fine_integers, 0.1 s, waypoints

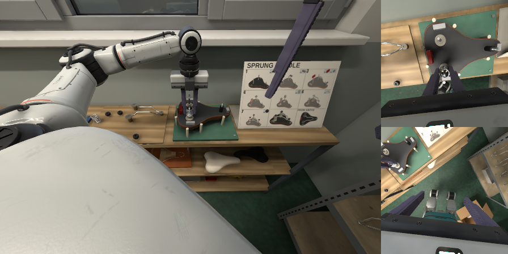R 372 10 353, 0 0 -100, 0 -100 0, 128. L 451 347 113, 0 0 -100, 68 -73 0, 30. Base. Camera 130 53 467, 51 46 -73, 67 -75 0
37231,1007,35253,-31407,-18,-1,12800,45104,34671,11318,-29222,-11508,64,2976,0,0,0

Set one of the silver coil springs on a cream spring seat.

37215,1005,35267,-31408,-19,-4,12800,44988,34552,10756,-29228,-11523,-1,95,-3,1,0
